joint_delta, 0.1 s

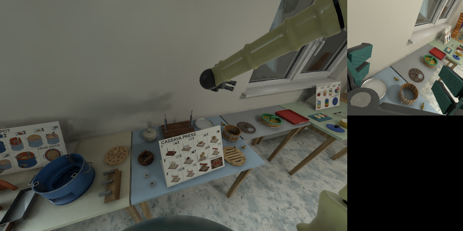R joints 158 27 17 121 62 71 127, 753 -397 520, 63 -69 -36, -74 -67 -2, 112. Torso joints 656. Base. Camera 136 -13 779, 79 -11 -60, -14 -99 0

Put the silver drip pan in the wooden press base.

R456510495475524479497500 B500500500
